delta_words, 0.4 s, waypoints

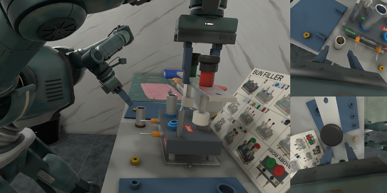R 115 62 400, -1 100 -1, -100 -1 -2, 40. L -56 217 737, 63 76 17, 25 1 -97, 60. Base. Camera 330, 1 26 97, 100 -5 0

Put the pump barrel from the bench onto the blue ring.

R up 1 close 10 L right 51 down 68 away 10
